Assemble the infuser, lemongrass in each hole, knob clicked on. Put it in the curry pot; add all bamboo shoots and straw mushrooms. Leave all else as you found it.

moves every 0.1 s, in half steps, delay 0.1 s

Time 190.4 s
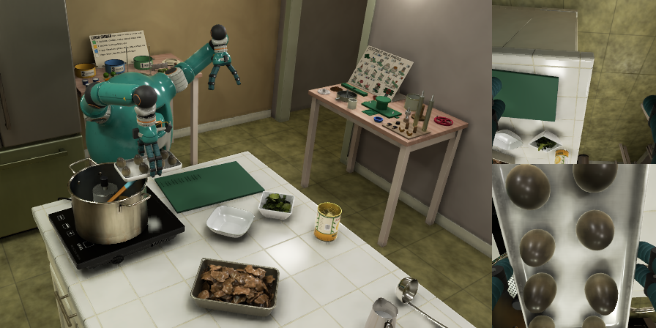C530 R428706597500600500551500414109t500436646i512562647m488562647e378670648 L487706784516595475584500554126t500575645i512426646m488426646e474685865

hold
R500496500501502496500
R500494497504504493500
R498492493507506485500
R498492493511508481500
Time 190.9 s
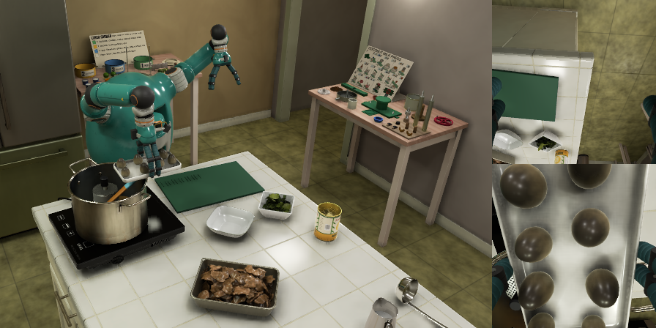C530 R428706596503600501550500413109t500436646i512562647m488562647e378671648 L487706784516595475584500554126t500575645i512426646m488426646e474685865

R497490492512510476500
R497488492512510476500
R495488490512508476500
R493490489512508474500
R492488491512508474500
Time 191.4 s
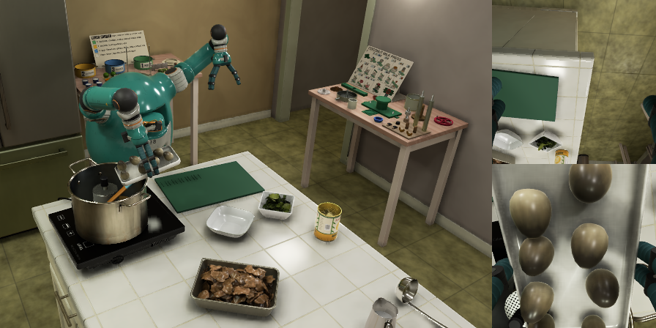C530 R427704594522597510543500410109t500436646i512562647m488562647e373674644 L487706784516595475584500554126t500575645i512426646m488426646e474685865

R489488491511508475500
R489488491509508474500
R487488491511506472500
R485488493512506474500
R485490493511506475500
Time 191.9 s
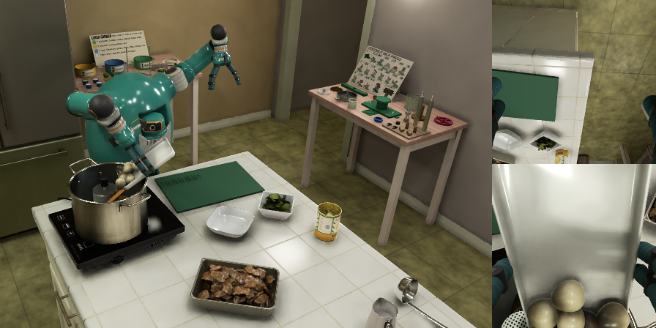C530 R425701591549585518536499407109t500436646i512562647m488562647e361677641 L487706784516595475584500554126t500575645i512426646m488426646e474685865

R484490491509506474500
R484490491509506474500e452524491
R481488492508504472500e454530489
R481488492508504472500e454532492
R480488493509504471500
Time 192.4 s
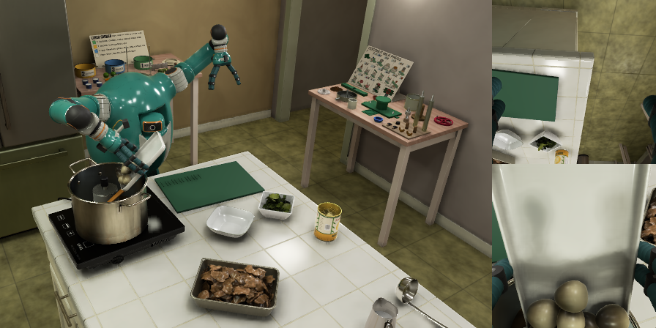C530 R422698588570568523531500405109t500436646i512562647m488562647e349683638 L487706784516595475584500554126t500575645i512426646m488426646e474685865

R480492493511504472500
R477492493509504474500
R477492493508502472500e463528500
R477494493508502472500e466536497
R477498493508502472500e466536500
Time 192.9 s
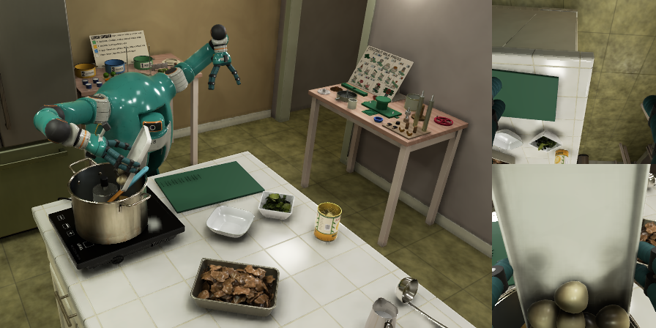C530 R417696587585547524528500404109t500436646i512562647m488562647e337690638 L487706784516595475584500554126t500575645i512426646m488426646e474685865

R478498495508502475500e471544497
R478492495508500475500e479544497
R483504496507500477500e484552494
R478492495505500473500e483552496
R474500494508500472500e486558498
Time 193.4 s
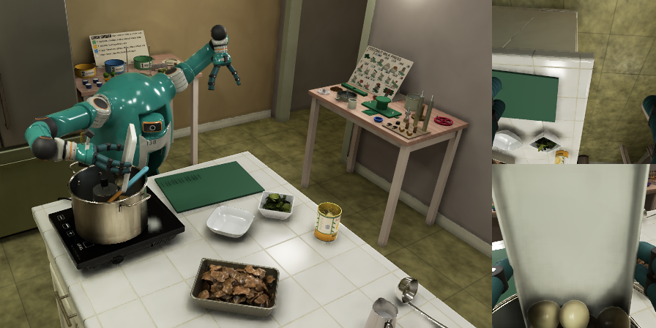C530 R411695585594524526527501404109t500436646i512562647m488562647e330702637 L487706784516596475584500554126t500575645i512426646m488426646e474685865

R478508495509500474500e488562498
R474494494508500470500e487552502
R475506495509500471500e494558500
R475506495506500471500e496558502
R477506496505500473500e500554503
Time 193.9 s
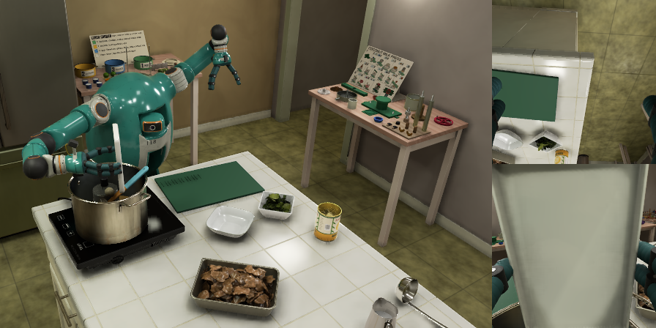C530 R405695583596497526526501404109t500436646i512562647m488562647e326718636 L487706784516595475584500554126t500575645i512426646m488426646e474685865

R481510494507500477500e504548501
R486500498504500483500e504532501
R493504499503500490500
hold
hold
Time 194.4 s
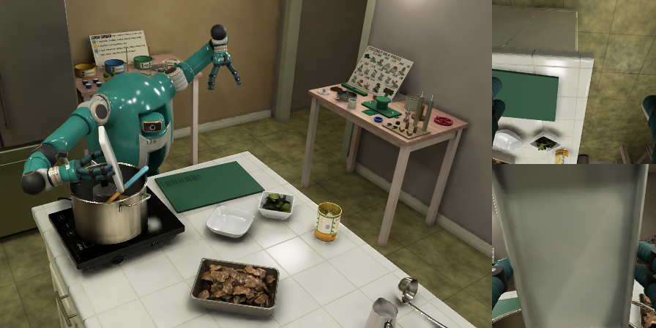C530 R399696581593475525526500403109t500436646i512562647m488562647e326729637 L487706784516595475584500554126t500575645i512426646m488426646e474685866

hold
hold
hold
hold
hold
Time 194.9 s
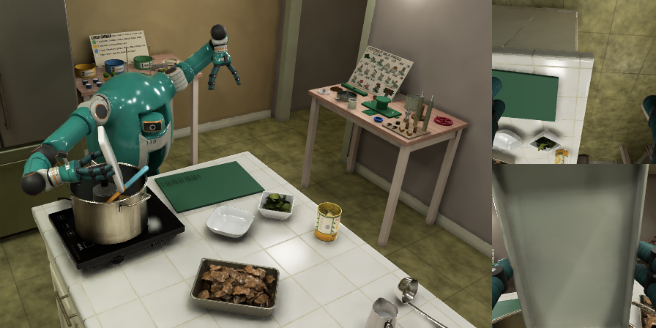C530 R399697581593475525526500404109t500436646i512562647m488562647e327729637 L487706784516595475584500554126t500575645i512426646m488426646e474685865

hold
hold
hold
hold
hold
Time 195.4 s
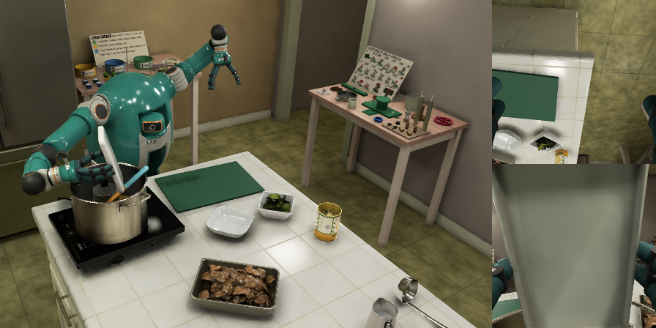C530 R399697581593475525526500404109t500436646i512562647m488562647e327729637 L487706784516595475584500554126t500575645i512426646m488426646e474685866

hold
hold
Rt500523502i500478502m500479502
hold
hold
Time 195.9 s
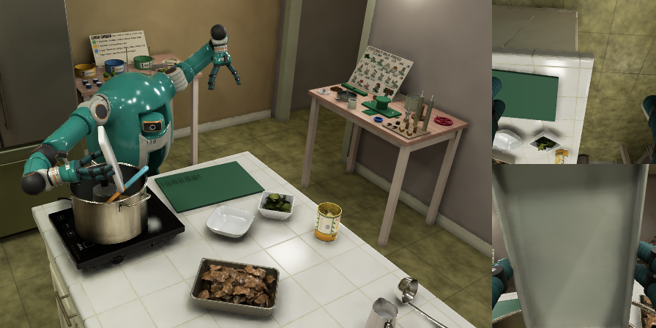C530 R399697581593475525526500404109t500435646i512562647m488562647e327729637 L487706784516595475584500554126t500575645i512426646m488426646e474685866

hold
hold
hold
hold
hold
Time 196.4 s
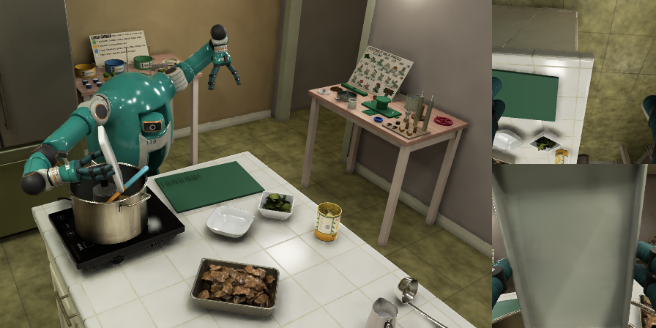C530 R399697581593475525526500404109t500435646i512561647m488561647e327729637 L487706784516595475584500554126t500575645i512426646m488426646e474685866

hold
hold
R506492502498498506500
R512482505494498510500
R519468511490496518500
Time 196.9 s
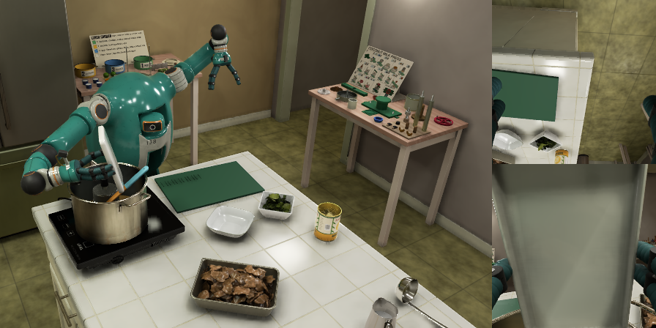C530 R400696582594477526527500404109t500435646i512561647m488561647e327728637 L487706784516595475584500554126t500575645i512426646m488426646e474685866

R527460515487494528500
R530454515484494531500
R531454516483496533500
R533458520484496534500
R535464527484494534500
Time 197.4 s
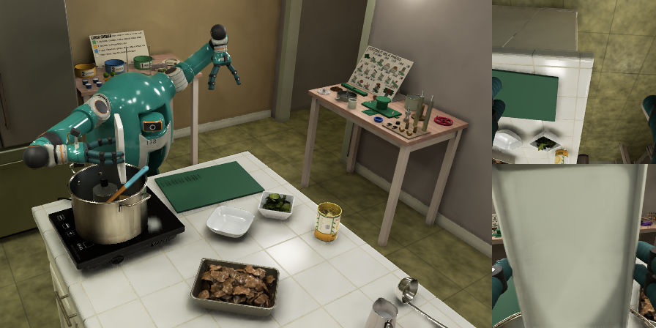C530 R407687585595504532532495405109t500435646i512561647m488561647e335712634 L487706784516595475584500555126t500575645i512426646m488426646e474685865

R543480539483494533500
R551496551483494533500
R553508558483496533500
R553510564483496533500
R555512565483494533500
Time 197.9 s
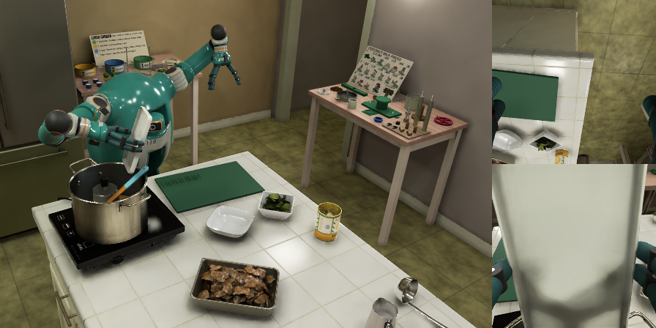C530 R419684597586539533539492408109t500435646i512561647m488561647e341702634 L487706784516595475584500554126t500575645i512426646m488426646e474685865

R558512565486494532500
R558514565486494532500
R556514564484494534500
R556514564483494533500
R556516564483494533500
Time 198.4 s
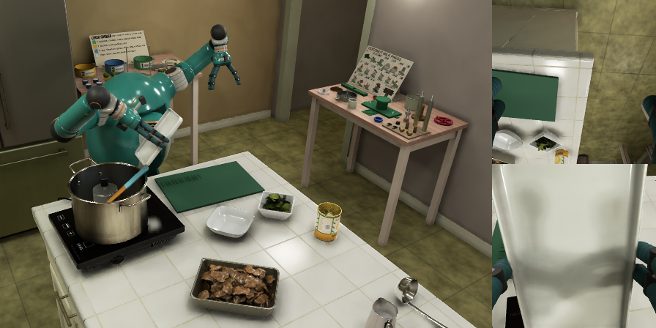C530 R434689615566569528546492412109t500435646i512561647m488561647e351697634 L487706784516595475584500555126t500575645i512426646m488426646e474685865

R552528563484494531500
R546542560487494528500e549490505
R539564557488496526500e534504503
R534580553489496525500e528518501
R530586552489496522500
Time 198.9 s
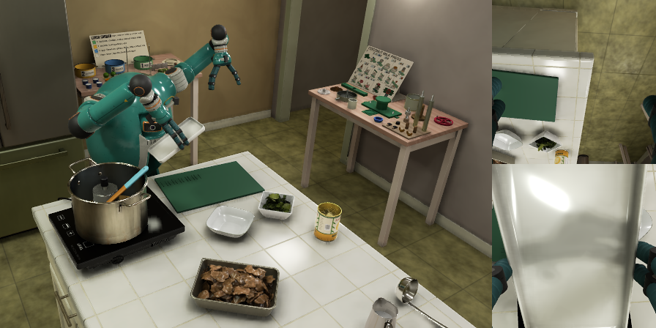C530 R447701631542589519553493415109t500435646i512561647m488561647e365695635 L487706784516595475584500554126t500575645i512426646m488426646e474685865

R530594552489496522500
R531590550490496521500
R531590550490496521500
R530592552489496522500
R530590552491496523500
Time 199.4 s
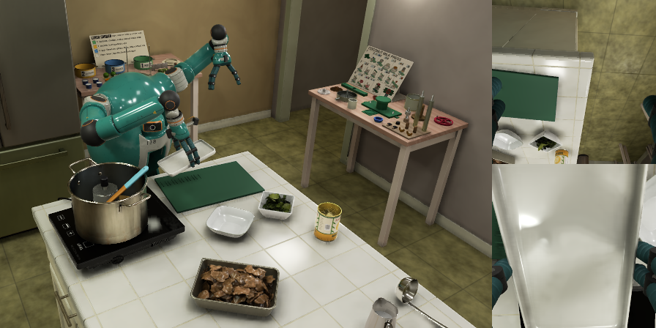C530 R456726645521597510557496418109t500435646i512561647m488561647e376702635 L487706784516595475584500555126t500575645i512426646m488426646e474685865

R528586550489496522500
R526582546490496521500
R520562535493498515500
R513538522495500509500e526506512
R505516510
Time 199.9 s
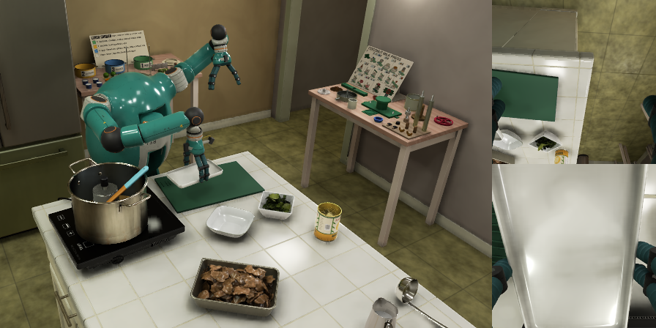C530 R463749658502600501560500420109t500435646i512561647m488561647e391710640 L487706784516595475584500555126t500575645i512426646m488426646e474685865

hold
hold
hold
hold
Re499482502
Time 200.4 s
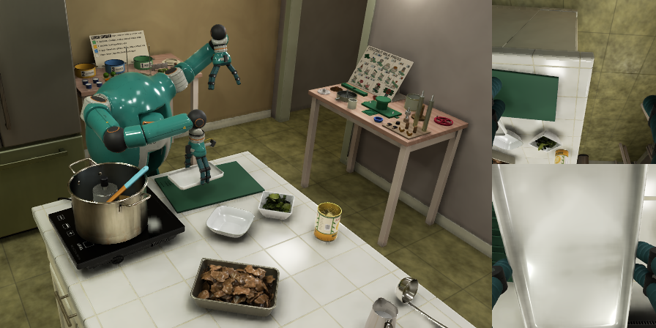C530 R463752659500600500560500420109t500435646i512561647m488561647e392710641 L487706784516595475584500554126t500575645i512426646m488426646e474685865

Re496466502
R500496500500500500500e496458502
Re497460503
Re497466503
hold
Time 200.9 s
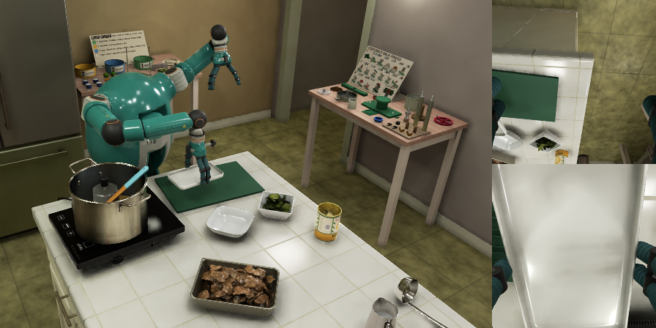C530 R463752659500600500560500420109t500435646i512561647m488561647e391702641 L487706784516595475584500554126t500575645i512426646m488426646e474685865

hold
hold
R500500500
R500510500
R500524500
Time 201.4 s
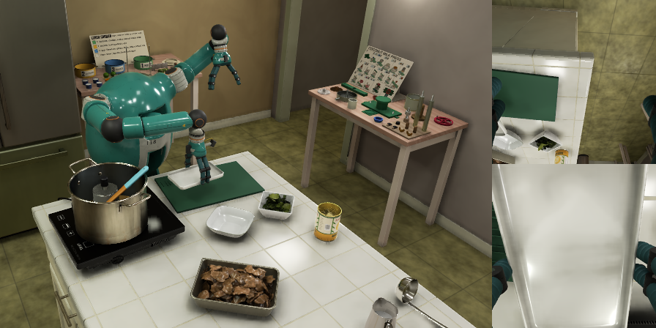C530 R463752659500600500560500420109t500435646i512561647m488561647e391700642 L487706784516595475584500554126t500575645i512426646m488426646e474685865

R500544500
R500560500
R500562500
R498554499
R498542499e500514500
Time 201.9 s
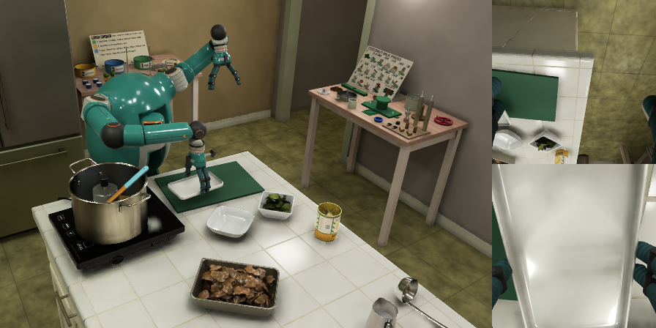C530 R463765659500600500560500420109t500435646i512561647m488561647e391706641 L487706784516595475584500554126t500575645i512426646m488426646e474685865

R500532500
R500520500
R499518502
R500510500
R500504500
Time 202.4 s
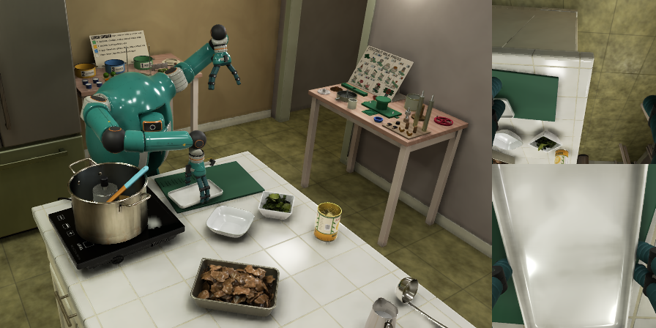C530 R463773659500600500560500420109t500435646i512561647m488561647e391710640 L487706784516595475584500554126t500575645i512426646m488426646e474685865

hold
hold
R500502500t500518502i500485502m500485502
Rt500506501i500495501m500495501
Rt500499500i500501500m500501500
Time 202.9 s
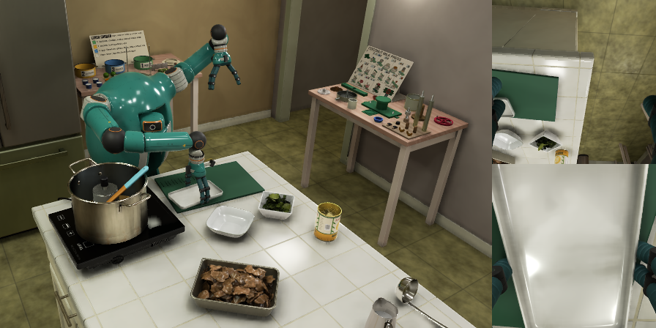C530 R463774659500600500560500420110t500435646i512561647m488561647e391710640 L487706784516595475584500554126t500575645i512426646m488426646e474685866

Rt500498500i500502500m500502500
Rt500497500i500503500m500503500
Rt500497500i500504500m500504500
Rt500493500i500510500m500510500
hold
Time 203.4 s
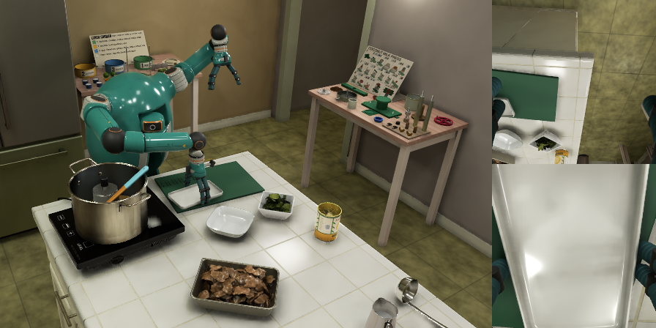C530 R463774659500600500560500420118t500430646i512565647m488565647e391710640 L487706784516595475584500554126t500575645i512426646m488426646e474685865

hold
hold
hold
hold
R500498500t500501500
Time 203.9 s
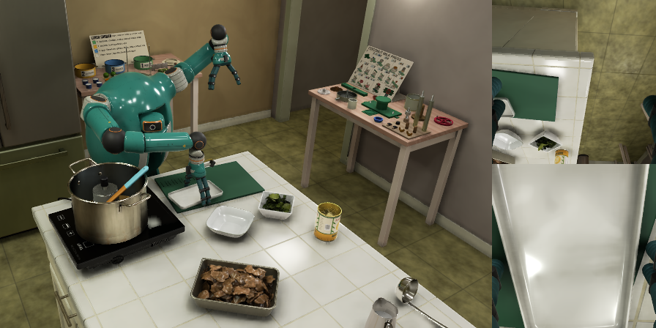C530 R463774659500600500560500420126t500424645i512574647m488574647e391710640 L487706784516595475584500554126t500575645i512426646m488426646e474685865

R500492500
R500482500500498500500
R497464497499496502500
R491446495497492500500
R484426491498484499500
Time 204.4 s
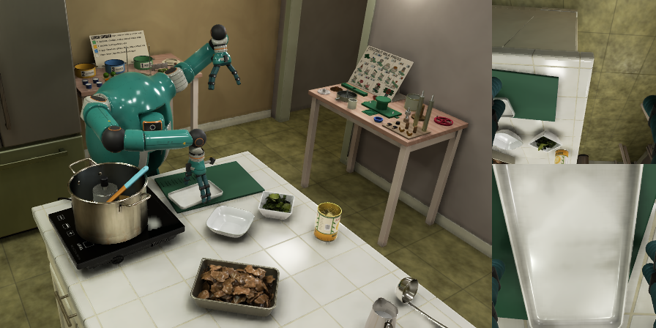C530 R463770658499600500561500421126t500425646i512574647m488574647e391708641 L487706784516595475584500554126t500575645i512426646m488426646e474685865

R476412488499478502500
R470406485499474502500
R470404485499470502500e473450498
R469402484499470502500e476448500
R467402483497470503500
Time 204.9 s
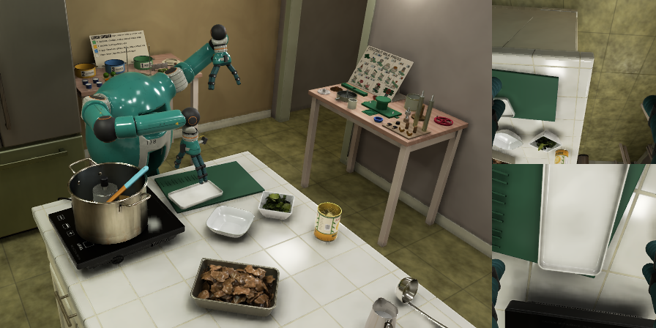C530 R456746655500600498577499436126t500425646i512574647m488574647e384697639 L487706784516595475584500554126t500575645i512426646m488426646e474685865

R464406480496472502500
R457412476497474500500e461454503
R444424470499474502500e448450503
R432434466499476502500e434450504
R425442462499478502500e428462501
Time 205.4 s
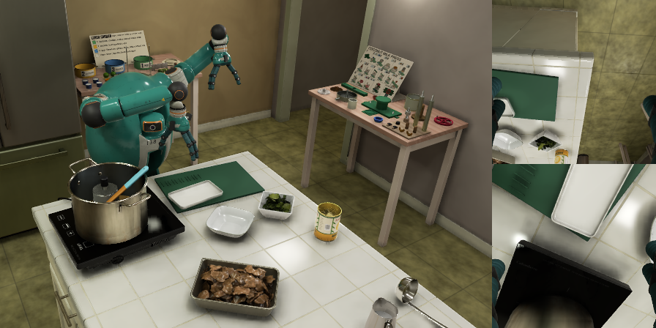C530 R445721649500600495591498459126t500425646i512574647m488574647e374684640 L487706784516595475584500555126t500575645i512426646m488426646e474685865

R423440461499478502500e427464506
R424444459499478502500e432476505
R423440461499478502500e434476510
R423444461499478502500e441480510
R423444461499478502500e444482510
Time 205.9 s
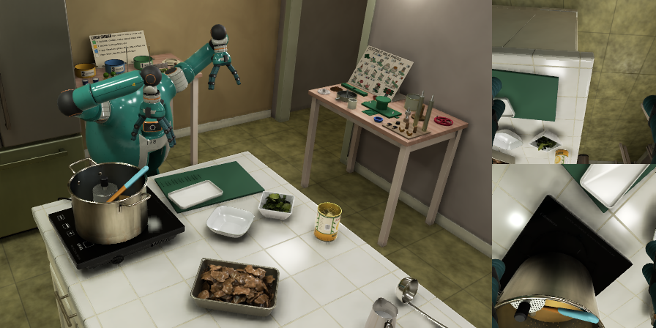C530 R425706639500600494597498477126t500425646i512574647m488574647e354675641 L487706784516595475584500554126t500575645i512426646m488426646e474685865

R423442461496478502500e445476519 Le500500500
R423442461496478502500e446466530
R426442460499478502500e450456537
R432448466499480502500e455456540
R450464473499486502500e470470529
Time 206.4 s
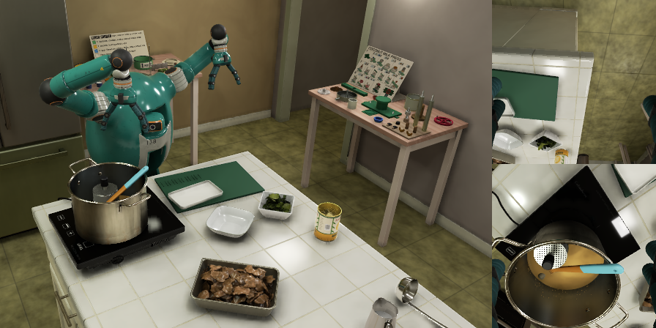C530 R402689627501600492600499500126t500425646i512574647m488574647e338667648 L487706784516595475584500555126t500575645i512426646m488426646e474685866

R467476483499492502500e483480520
R484488491497496500500e491488511
hold
hold
hold
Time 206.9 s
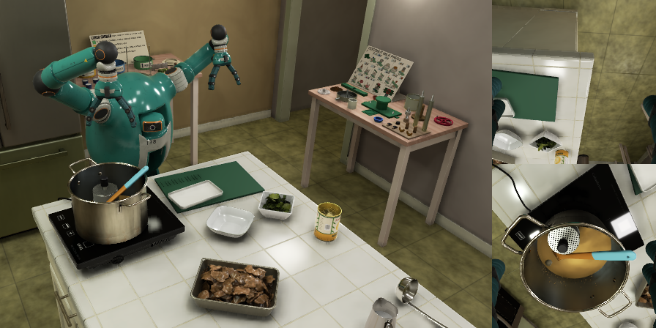C530 R394683623501600492600499508126t500425646i512574647m488574647e333662653 L487706784516595475584500554126t500575645i512426646m488426646e474685865

hold
B501503503
B504509509
B507515516
B510520523
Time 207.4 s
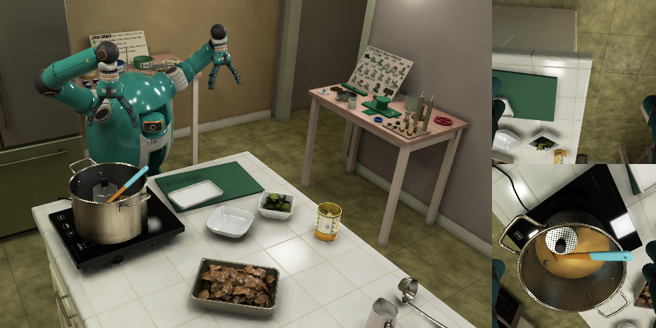C530 R396683624502600491600499509126t500425646i512574647m488574647e336662653 L487706786517595475583500556126t500575645i512426646m488426646e474685867

B512525528
B513529532
B514532535
B515534537
B516535538
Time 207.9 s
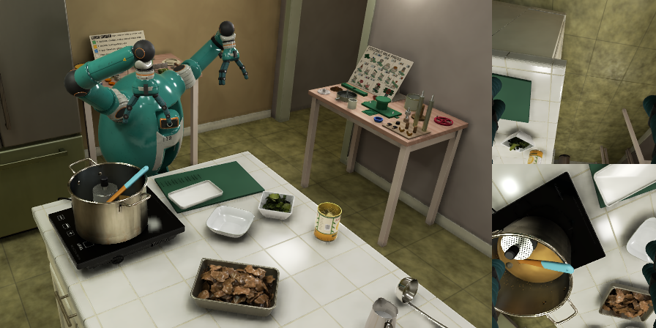C530 R426683634502600492598500520126t500425646i512574647m488574647e363662656 L499706805519595477577500564126t500575645i512426646m488426646e476685885

B516535538
B515533537
B514531534
B512528530
R498500499 B510523525
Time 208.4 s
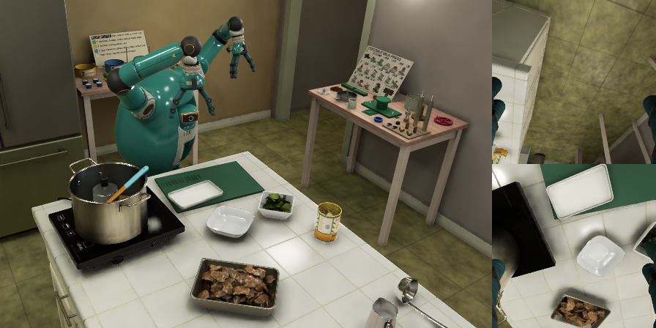C530 R460683650503600492594500533126t500425646i512574647m488574647e396662665 L509706830522595479567500574126t500575645i512426646m488426646e476685907

B508518520
B506512514
B503506507
B503503505
B509507511
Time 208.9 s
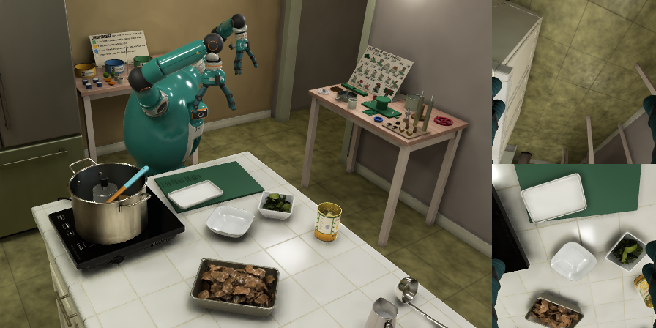C530 R478683663504600492592500540126t500425646i512574647m488574647e412662670 L513706846523595481561501579126t500575645i512426646m488426646e474685918

B519514522
B529522533
B536528542
B540532548
B542534551
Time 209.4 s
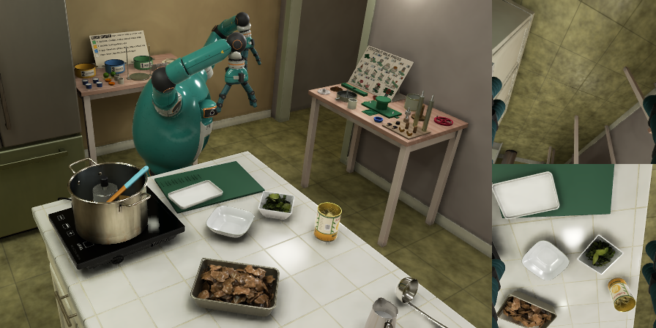C530 R505683673505600493587499549126t500425646i512574647m488574647e437662675 L521706859525595484553500585126t500575645i512426646m488426646e476685927

R496498502500500500500 B542534550
B540532547
B535528542
B528522534
B519515523
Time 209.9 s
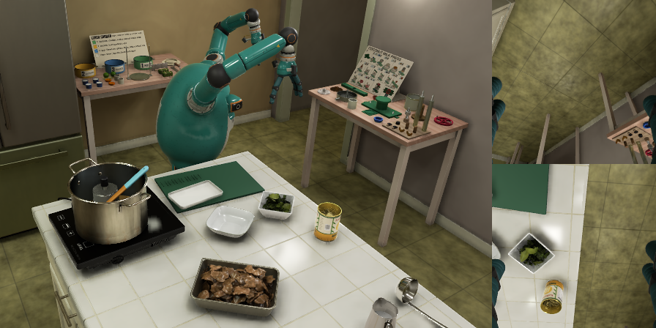C530 R552683703505600493577500564126t500425646i512574647m488574647e485662691 L535706888528595489537501593126t500575645i512426646m488426646e476685946

B509507512
hold
hold
hold
hold
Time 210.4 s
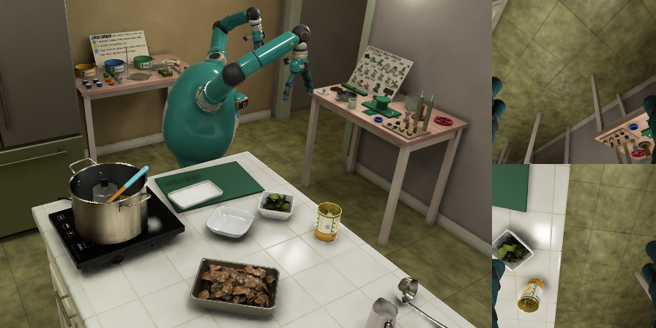C530 R561683710506600494574500568126t500425646i512574647m488574647e496662696 L535706895528595490533500595126t500575645i512426646m488426646e475685951

hold
hold
hold
hold
hold
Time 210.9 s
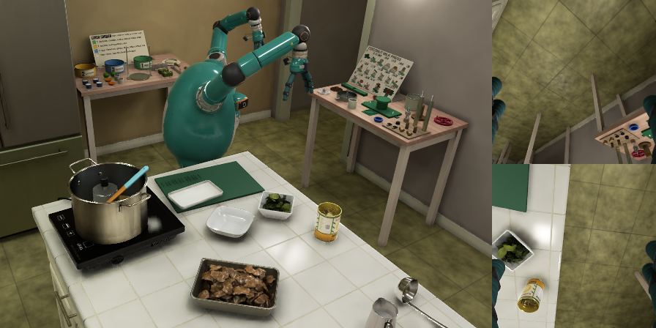C530 R561683710506600494574500568126t500425646i512574647m488574647e496662696 L536706895528595490533500595126t500575645i512426646m488426646e476685951

R501502498t500501500
R503510490496502499500t500509500i500491500m500491500
R505522478491504495500t500512500i500488500m500488500e497520485
R509540458484506491500t500511500i500489500
R514556441478510489500t500501501i500501500m500501500
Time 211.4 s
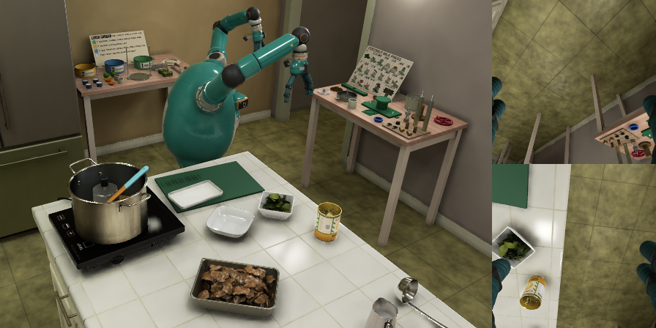C530 R562685708508599490575501567116t500433646i512566647m488566647e495664695 L536706895528595490533500595126t500575645i512426646m488426646e476685951

R516566432475512486500t500507502i500496501m500496501e485548466
R517568428473512485500t500500499i500498499m500497499
R518570426472510484500i500497499m500497499
R517570428472510484500t500498498i500502499m500502499
R517570428472512484500t500510501i500493501m500494501
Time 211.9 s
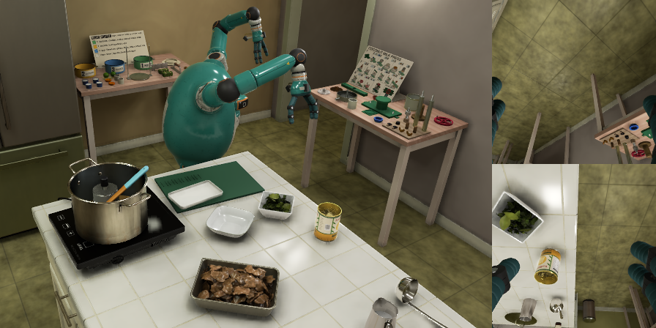C530 R567703688518592466582506558104t500438646i512560647m488560647e491676686 L536706895528595490533500595126t500575645i512426646m488426646e476685951

R520570427472512484500t500501500i500499500m500499500
R520570427473512485500t500507501i500493501m500493501
R517570428473512485500t500496499i500503499m500502499
R517570428472512484500
R518570426472512484500
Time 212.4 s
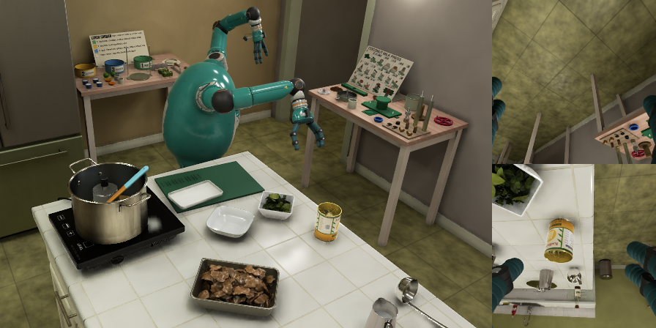C530 R572722667524577441589507546096t500443646i512557647m488557647e487685682 L536706895528595490533500595126t500575645i512426646m488426646e476685951

R518572426473512485500
R520572427472512487500m500501500
R520570427470512485500e537510503
R520570427472510484500e546520502
R518570426473510485500e554524504
